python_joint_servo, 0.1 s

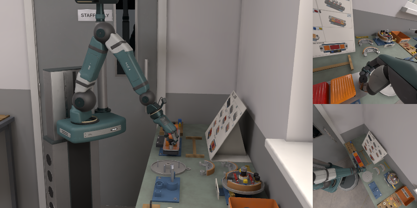R joints -37 13 138 -2 46, 381 283 72, -21 38 -90, 97 1 -23, 17, tips 7 30 123, 24 59 125, 7 65 125. Torso joints 644. Base. Camera 1561 -792 627, -75 62 -23, 64 77 1
arm.servo_j([-0.642, 0.226, 2.413, -0.043, 0.806])
arm.gripper.move(0.017)
arm.move_thumb(0.007, 0.030, 0.123)
arm.move_index(0.024, 0.059, 0.125)
arm.move_middle(0.007, 0.065, 0.125)
torso.move(0.644)
base.move(0.000, 0.000, 0.000)

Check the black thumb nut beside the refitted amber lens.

arm.servo_j([-0.636, 0.220, 2.413, -0.029, 0.808])
arm.gripper.move(0.018)
arm.move_thumb(0.007, 0.028, 0.123)
arm.move_index(0.023, 0.061, 0.125)
arm.move_middle(0.007, 0.067, 0.125)
